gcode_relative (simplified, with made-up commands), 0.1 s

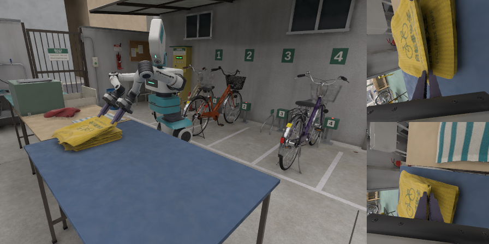R 528 -102 116, 69 13 -71, -70 -13 -70, 7. L 490 103 114, 68 13 -72, -71 -13 -69, 7. Base. Camera 861 1473 567, -54 -78 -31, -82 57 1

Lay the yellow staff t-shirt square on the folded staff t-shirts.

T1 G91 G1 X-5.3 Y-0.8 Z-5.4 A0.0 B0.6 C0.0 S5.9
T2 G91 G1 X-5.7 Y-0.9 Z-5.3 A0.0 B0.4 C0.0 S5.3
